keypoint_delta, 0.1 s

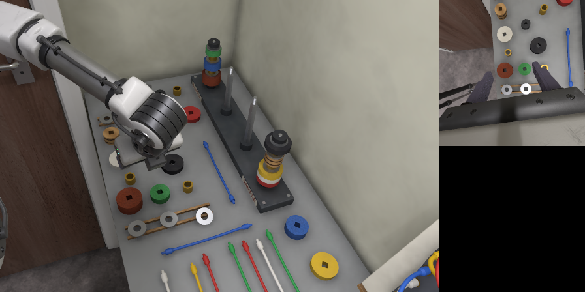R -109 582 490, -23 87 43, 87 -1 48, 76. Base. Camera 1555, 6 74 67, 100 -8 0

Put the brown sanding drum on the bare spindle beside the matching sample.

R494525506495503472479504497 B500500500
